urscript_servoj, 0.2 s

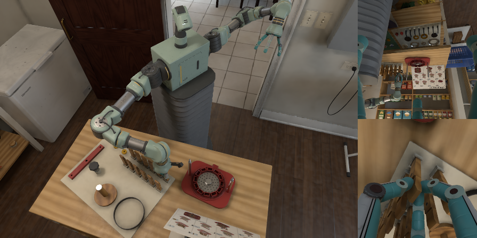R joints 95 76 -108 112 -121 92 -96, 394 -427 128, 0 0 -100, 26 -96 0, 5, tips 0 -15 147, 6 6 144, -7 6 144. L joints 110 106 -77 109 -99 129 22, 257 466 363, 22 -54 -82, 65 71 -29, 142, tips 0 82 147, 71 -41 147, -71 -41 147. Torso joints 492. Base. Camera 845 -632 1279, -47 34 -81, 62 78 -4
servoj([1.6658, 1.3268, -1.8932, 1.9593, -2.1172, 1.6133, -1.6827]) # right
rq_move(246) # right
set_thumb([0.000, -0.015, 0.147]) # right
set_index([0.006, 0.006, 0.144]) # right
set_middle([-0.007, 0.006, 0.144]) # right
servoj([1.9156, 1.8581, -1.3465, 1.8978, -1.7203, 2.2471, 0.3829]) # left
rq_move(0) # left
set_thumb([0.000, 0.082, 0.147]) # left
set_index([0.071, -0.041, 0.147]) # left
set_middle([-0.071, -0.041, 0.147]) # left
set_torso([0.492])
set_base([0.000, 0.000, 0.0000])

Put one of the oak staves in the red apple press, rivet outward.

servoj([1.7720, 1.3015, -1.8318, 1.9570, -2.1042, 1.7888, -1.5815]) # right
rq_move(255) # right
set_thumb([0.000, 0.002, 0.138]) # right
set_index([0.000, -0.008, 0.137]) # right
set_middle([-0.002, -0.005, 0.138]) # right
servoj([1.9153, 1.8584, -1.3465, 1.8973, -1.7205, 2.2474, 0.3819]) # left
